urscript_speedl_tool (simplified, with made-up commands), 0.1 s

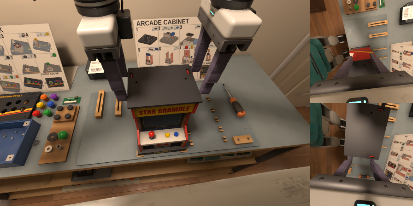R 117 253 265, -2 100 0, -10 0 99, 70. L -82 254 244, 2 100 0, -10 0 99, 70. Base. Head -8 54. Camera 547, 0 81 59, 100 0 0

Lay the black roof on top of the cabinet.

right: speedl(in_tool([-0.001, 0.003, 0.024, 0.00, 0.00, 0.00]), a=5)
right: rq_move(115)
left: speedl(in_tool([0.002, 0.002, 0.020, 0.00, 0.00, 0.00]), a=5)
left: rq_move(115)
set_base([0.000, 0.000, 0.00])
set_head([0.00, 0.00])
